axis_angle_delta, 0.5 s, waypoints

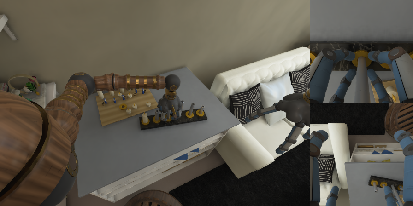R 584 -340 278, 2 -1 -100, 0 100 -1, 195, tips 0 -110 179, 109 0 179, 0 109 179, -109 0 179. L 622 143 55, 0 0 -100, -97 23 0, 49, tips 0 35 178, 34 0 178, 0 -33 177, -33 0 178. Base. Head 22 50. Camera 108 28 805, 59 24 -77, 37 -93 0

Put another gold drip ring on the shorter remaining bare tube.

right position: 0.0 0.1 0.0; rotation: 0.32 0.94 0.15 0.3; ring: 0.0 0.0 0.0
left position: 0.0 0.0 1.7; rotation: 0.72 0.60 0.36 0.4; gripper: 6.0; thumb: 0.0 0.4 0.1; index: 0.6 0.0 0.1; middle: 0.0 -0.7 0.1; ring: -0.7 0.0 0.1
base: 0.1 0.0 0.0
head: -0.2 0.0
